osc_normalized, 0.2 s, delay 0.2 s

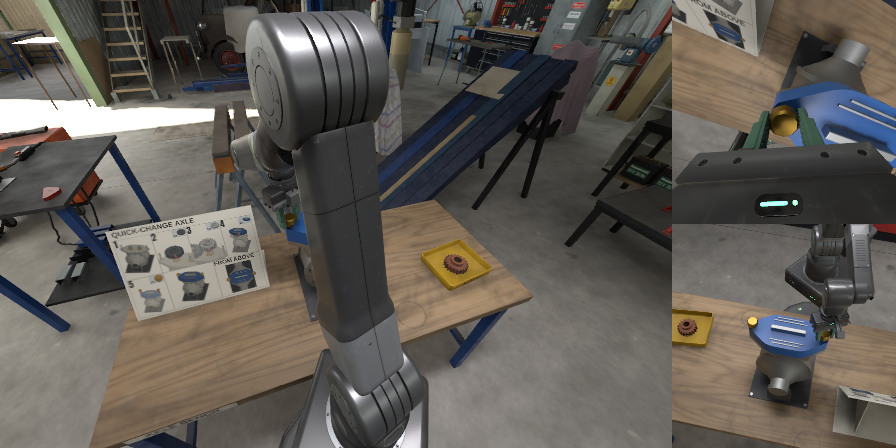R 409 296 314, 0 0 -100, 87 -48 0, 37. Camera -88 24 793, 72 20 -67, 27 -96 0

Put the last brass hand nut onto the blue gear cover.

[0.000, -0.001, 0.000, 0.000, 0.000, 0.000, 0.06]
